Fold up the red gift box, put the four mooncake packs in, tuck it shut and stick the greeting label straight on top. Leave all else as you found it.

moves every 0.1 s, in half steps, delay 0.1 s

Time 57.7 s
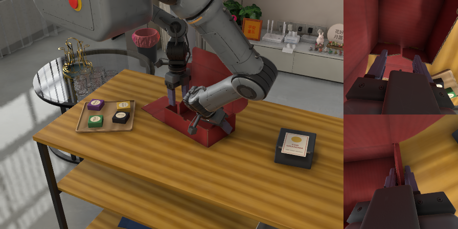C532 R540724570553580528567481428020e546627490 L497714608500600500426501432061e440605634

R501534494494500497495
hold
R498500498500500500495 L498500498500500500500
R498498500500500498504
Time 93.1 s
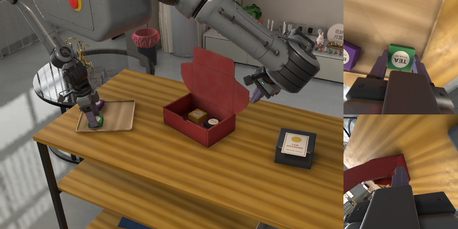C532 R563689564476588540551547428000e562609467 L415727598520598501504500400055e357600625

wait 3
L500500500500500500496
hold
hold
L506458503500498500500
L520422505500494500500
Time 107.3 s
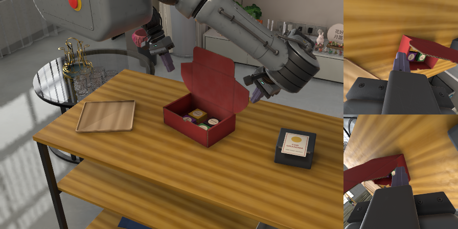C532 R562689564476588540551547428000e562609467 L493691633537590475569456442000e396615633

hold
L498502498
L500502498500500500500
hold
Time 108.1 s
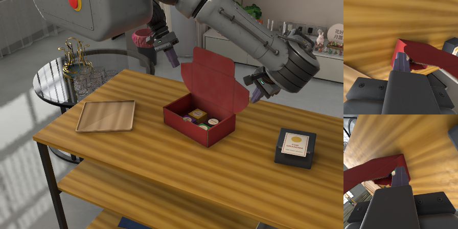C532 R562689564476588540551547428000e562609467 L497689635538588472568452444000e401615635

R485498518500500502500 L516500484
R486500516 L516500484e510500501
R489502509 L508502487
R486504500500498500500 L496504487500502500500
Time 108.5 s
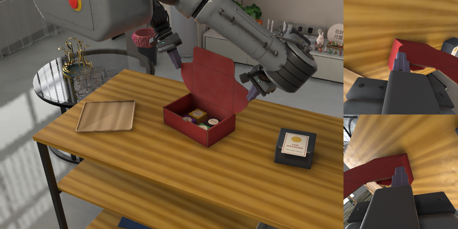C532 R560689567475588540550547428000e562610470 L500689632538588472568453444000e403615634

R479504493502496500500 L490504482500504498500
R473504490502496500500 L487504476
R465504487502496500500 L484504468500504498500
R457502488502494498500 L483502459502506498500
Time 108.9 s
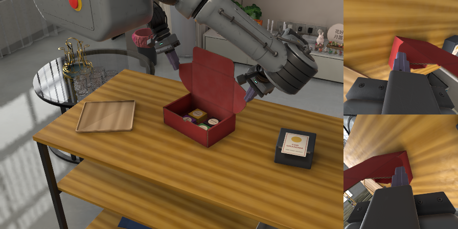C532 R557689565476588540552547429000e561610467 L497689629538588472567453443000e401615634

R446502495502492498500 L487500450502508498500
R441500504504492499500e495504495 L496498443501508496500
R439498518504492499500 L510498441503508496500
R440498528503490496500 L520498440503510496500
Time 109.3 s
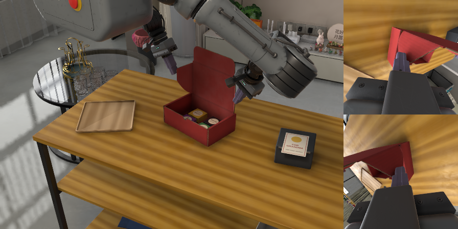C532 R546689564475588540557547432000e560610464 L495689619538588472563453438000e396617632

R444500541503490496500 L534500446503510496500
R459500545505492497500 L540500459502508498500
R497500510502498500500 L509500495500500500500
R531500466497506504500 L469500534498494502500
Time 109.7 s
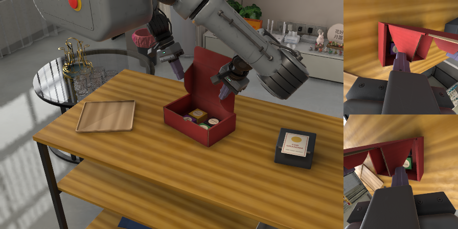C532 R536689572475588540562547437000e558615470 L502689608538588471558453433000e402620629

R555502455497510504500 L459502559495490503500
R569500471497510504500 L476500569495490503500
R563494495497498506500 L499494563496502501500
R546486517499488508500 L518488545494512501500
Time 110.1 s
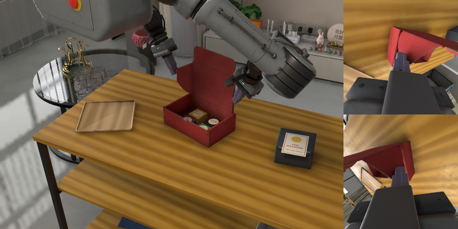C532 R548689564474588540557547432000e560611464 L495689621538588471563453438000e397617632

R526482546499488508500 L545482524492512503500
R509482564499492508500 L564482507494508503500
R502488545 L546488500496504501500
hold
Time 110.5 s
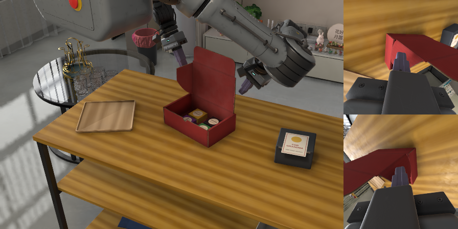C532 R553685574466586537559550437000e563610477 L506685626534587463558450436000e410615635

L497502495
hold
hold
hold
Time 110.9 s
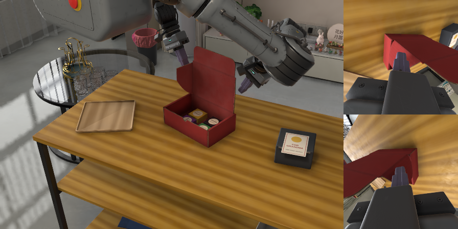C532 R553685574466587537559550437000e563611478 L506685626534586463559450436000e412615635

R502500500
hold
hold
hold
R495500505 L505500497
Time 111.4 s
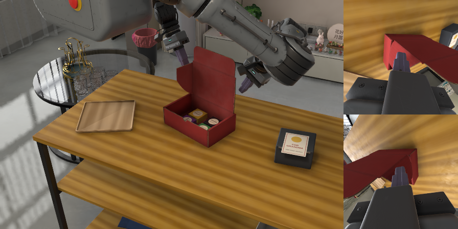C532 R554685574466587537559550437000e563610478 L506685626534586463559450436000e412615635

R492500511 L509502491500498500500
R490500513 L510502489
R488500511 L510500487
R487500508 L508500487
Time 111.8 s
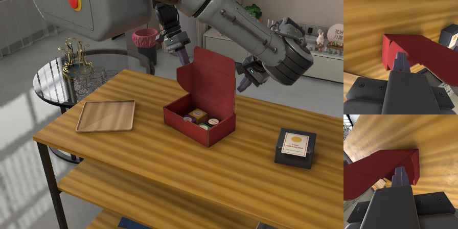C532 R552685576466587537559550437000e562611480 L507685624534586463559450437000e413615634

R487500506 L506500487
R482500510 L508500483
R480502513 L511502481502500498500
R481506507505502495500 L504506482505496495500
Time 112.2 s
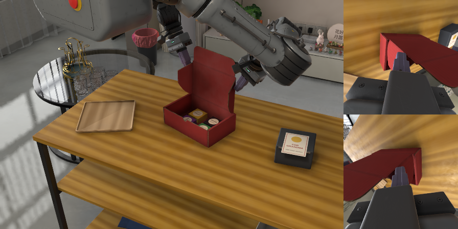C532 R549685578466587537559550436000e562612481 L509685621534587463559450437000e414616633

R480510495509508491500 L494510483510492489500
R471512488514512486500 L483512475514488486500
R468514483517514482500e481508431 L480512471515486482500
R468514483516512486500 L480514471515486482500
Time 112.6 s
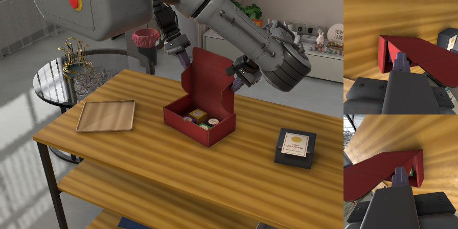C532 R547685577475587544559549436000e560613474 L508686619542586472559451436000e406619631

R472514486514510488500 L484514473512488486500
R473514490514510488500 L487514476512490488500e450506481
R473514488514508490500 L485514476510492487500
R466520481507504495500 L478518471505496493500
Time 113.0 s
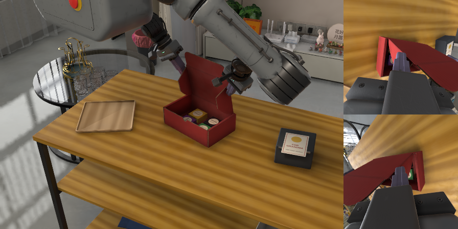C532 R543687573490583555559549436000e556614461 L504687614554583486560451437000e391621627

R463524477 L472524466
R461528478 L474526466
R463530479 L474530466
R463534479 L474532468
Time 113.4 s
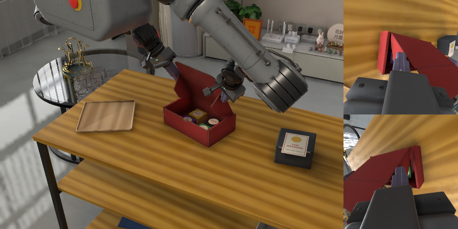C532 R537691568494582557559549436000e552614455 L498691609557582490560451437000e383621623

R466536481 L476534468
R470538484 L480538473
R472540484 L481540475
R474542486 L485542478
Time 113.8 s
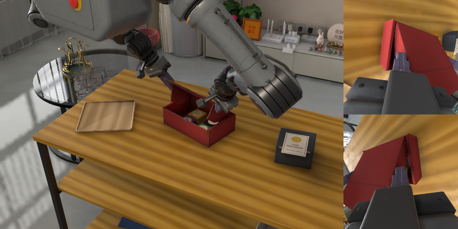C532 R531698563494582557559549436000e549616452 L493698604557582490560450437000e379622620

R479542489 L487542480
R483542492 L490542484
R487540492502500500500 L492540487
R489526494 L495526491
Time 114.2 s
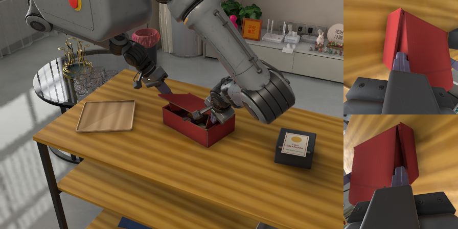C532 R528707561493582557559549436000e545619451 L490707601557582490559450437000e379624616

R492510497
hold
hold
R512498484498498502500e517486494 L481498509498500502540
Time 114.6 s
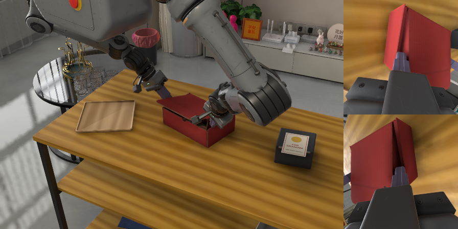C532 R527710560494581558559550437000e544620451 L490710601557581489559450437000e379625615

R532494472498494502500e528472490 L467484520498500502540
R553490483496484501500 L466454513493496505540
R566484501492472503500 L469426502487492508540e473458533
R575482513490468503500 L472412496482490510540
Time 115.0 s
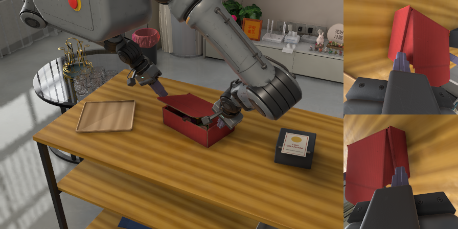C532 R535708556488583555564549441000e549616451 L483703603555582487562449440002e374621618

R574482516490466503540 L473408494482490512540
R564488531490466503540 L471408490482492512540
R557494552494466501540 L475410488484492512526
R547500569496464499540 L491424481486492510500
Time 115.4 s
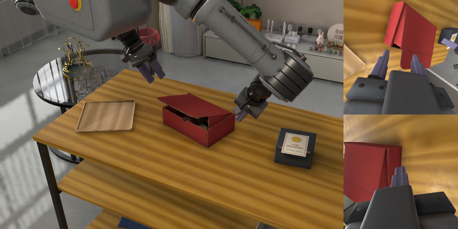C532 R551705562474586544577546456006e558612463 L477682601550585480570448452059e369611626

R541502568496468499540 L513442467489494507500
R526500542496480499540 L539462451492496503500
R511500512498494500540 L559482442
R501502494500500500538 L568492433
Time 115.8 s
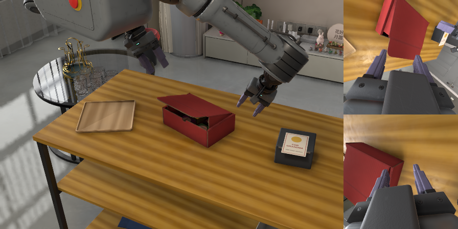C532 R558705574466587536584546471063e561612485 L482671593547585477574447459064e375612629

L572492433
L574490436
L567492439e596534481
L540496461
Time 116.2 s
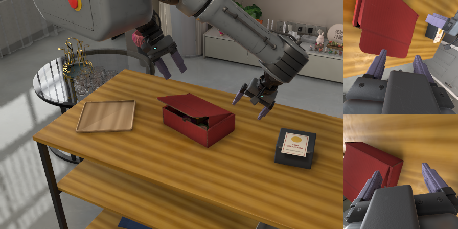C532 R558705574466587537584546470094e561612485 L498669578547585476574447459064e395624624

L512498489
hold
hold
R502500500 L493520493
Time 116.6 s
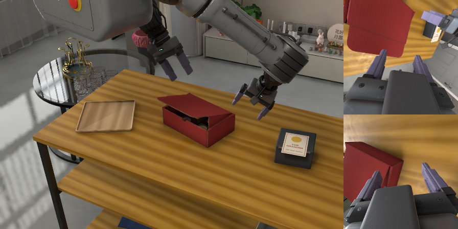C532 R558705574466587537584546470094e561613485 L501669575547585476574448459064e403626623

L484540484
L478546481
L480544483
L480544483
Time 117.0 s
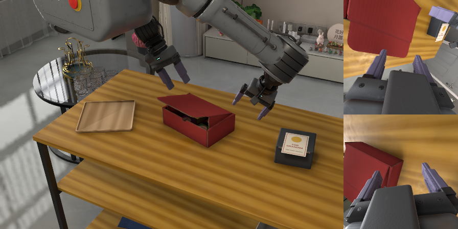C532 R558705574466587536584546470094e562613485 L498677572547585476574448459064e397628619

R495500503 L480544481
R472502528 L480544481
R446504555 L480544483
R434504568 L478544485
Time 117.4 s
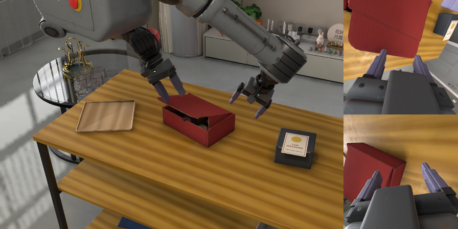C532 R554705578466587536584546470094e561614487 L494687567547585476574447459064e390629615

R434504566e481512552 L484540486
R435504564 L498532498
R436504566 L509528507
R434504568 L502544502e506506497
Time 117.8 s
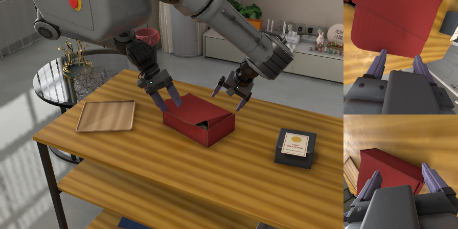C532 R539707593466587536584546470094e556617498 L492695566547585476574448459064e386630612

R434504566 L491562493e499506490
R432510551 L486572488e497508481
R434514535 L484570486e501510480
R454512514 L489544490
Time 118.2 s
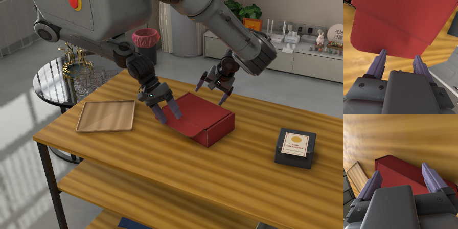C532 R524708606466587536584546470094e549620510 L490709565547585476574447459063e387631610

R476504499
R493500495
hold
hold
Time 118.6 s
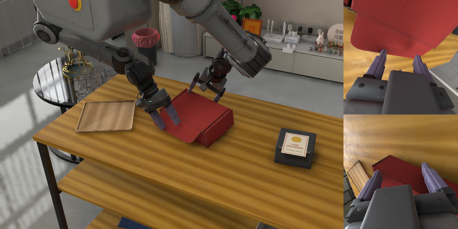C532 R519709606466587536584546470094e546622511 L489712563547585476574448459063e387632609

hold
R505498505 L504496503
R509498507 L504490503
L504486503
R502500502 L504486503
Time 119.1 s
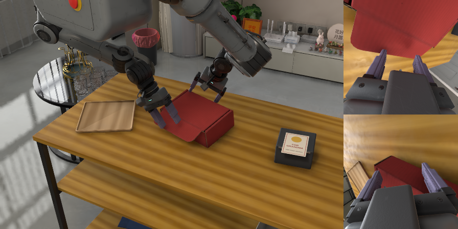C532 R521709607466587537584546470094e546622512 L489711564547585476574448459063e387632609

L502486502
R500500500 L500486500
L493490491
L486494484
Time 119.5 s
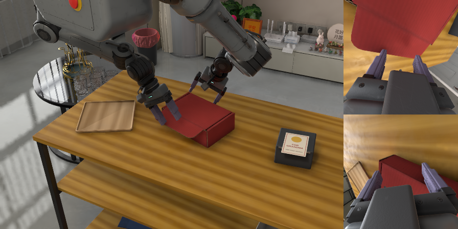C532 R521709607466587537584546470094e546622512 L490707564547585477574447459064e386631610

L488498488
L496500497
hold
hold
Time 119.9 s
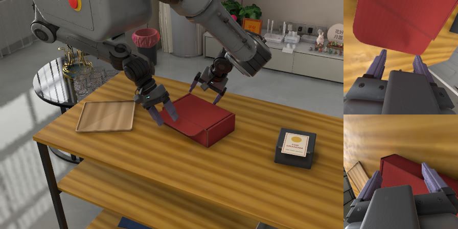C532 R521709607466587536584546470094e546622512 L488707562547585476574448459064e385631609

hold
hold
R496500497 L500524500
R493500493 L500546500500502502500
R495500493 L506542503
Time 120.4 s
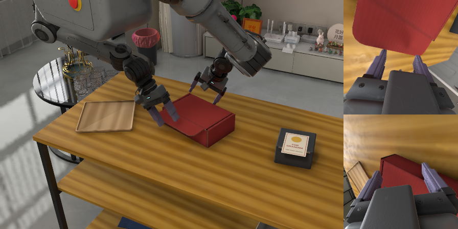C532 R520709607466587537584546470094e546622512 L488709563547585476574448459064e385632609

R498500498 L511526510
L511518512
L507516507
L507516507
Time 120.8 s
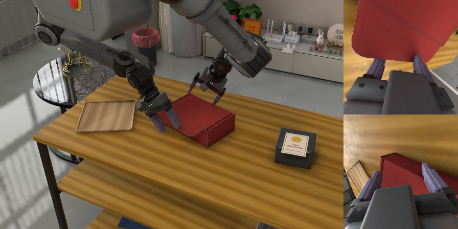C532 R520709606466587537584546470094e546622511 L489716563546585475574448458064e388633607

L509520507
L513520506504502501500
L518516504506506499500
L523514509506508499500
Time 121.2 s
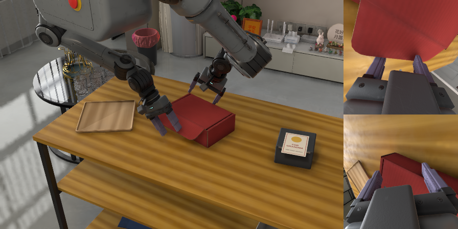C532 R520709606466587537584545470094e546622511 L490720564547585475573447457064e389634606

L528514514506508501500e533504509
L527510512506506501500
hold
hold
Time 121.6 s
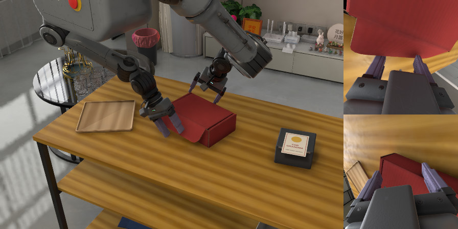C532 R520709606467587537584545471094e546622511 L493723565548584475570446453065e392634607

L507498505
L507496507504502503500
L511486510506504503500
L514474514506504501500
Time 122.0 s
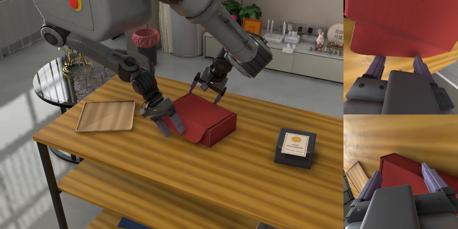C532 R521709606467587537585545471094e546622511 L493723565547585475570447453065e393634607

R492504497497500504500 L518466519506504499500
L520466519506504499500
L519468521506504501500
R492502497 L517470521
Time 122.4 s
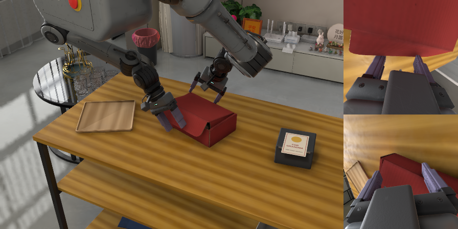C532 R521709606467587536585545471094e546622512 L495717567547585475568447449065e393633610

L516470518504500501500
L516470518504502501500
L518472519
L520476519500498500500
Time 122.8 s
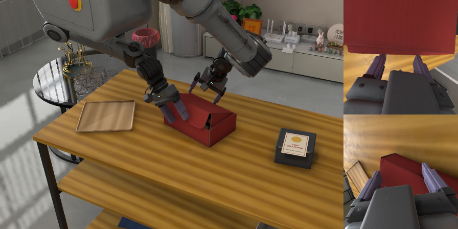C532 R520709607466587537584545471094e546622512 L498710570546585475567448446064e395632612

L516486512495486503500
L511498506491478507500e505504495
L506502501493484505500
hold
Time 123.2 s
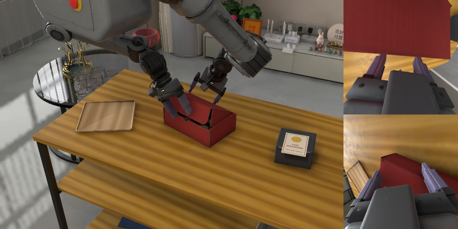C532 R520709606466587537584545471094e546622512 L501707572546585475572448454064e396632612

hold
L484518486500496500500
L464536467500494500500
L452542457498494500500
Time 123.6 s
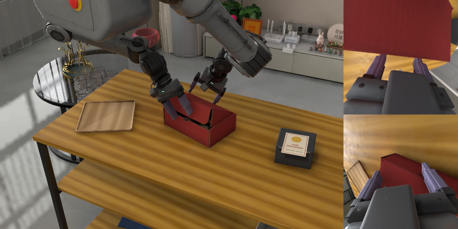C532 R520709607466587536584546471094e546622512 L500709571546586476574448456064e395633611

L457540462
L475536478500498500500
L495528493
L510520501502502500500
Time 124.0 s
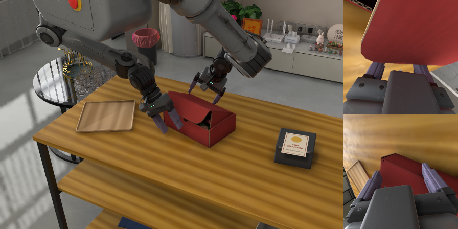C532 R520709606466587536584546471094e546622512 L491718563547585477575448459064e389634606

L518514502504506499500
L521510509505508497500e525500510
L518504517504510499500
L518486519504508499500
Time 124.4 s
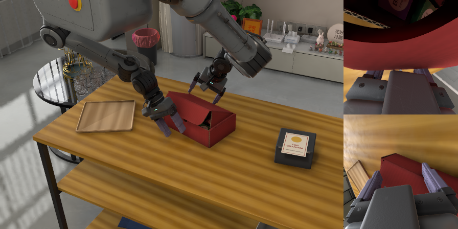C532 R520709606466587536584546471094e546622512 L494721564547585477573448455064e393635606

L514472514502506498500
L512464514502506498500
L514464516
L514466516502504500500
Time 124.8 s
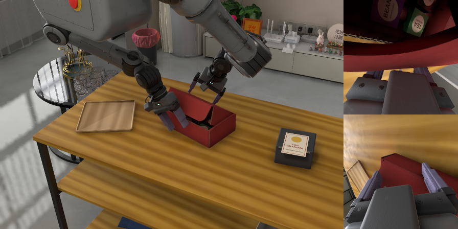C532 R520709606466587536584546471094e546622512 L497716568547585477569448450064e395633609

L516466516
L517466521
L519470523
L514482516494488503500
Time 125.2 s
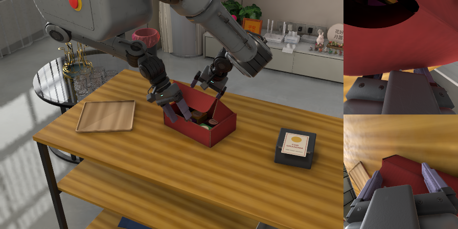C532 R521708607465586537583546470094e546622512 L500709570546586477568449447064e396632612

L511492510487476504500
hold
L509494509496490499500
hold
